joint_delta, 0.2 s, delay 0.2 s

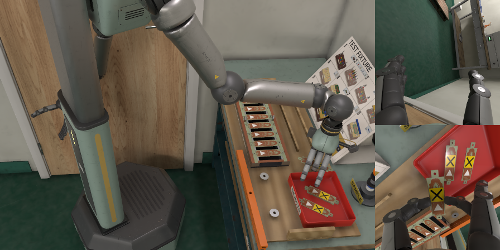R joints 22 21 20 60 58 -95 63, 446 -594 872, -11 -6 -99, -84 -52 13, 23, tips 0 -22 129, 23 84 143, 0 19 131, -23 81 144. L joints 5 -6 120 33 58 4 -150, -218 253 655, -87 -17 -47, -50 39 77, 126, tips 0 76 145, 23 -74 147, 0 -74 147, -23 -74 147. Torso joints 903. Base. Camera -353 -1021 1845, 39 58 -71, 85 -53 3

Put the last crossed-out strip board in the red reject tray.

R583540603335415614529485t500504497i500504497m500492496r500500500 L500501500499500500500500 B500500500
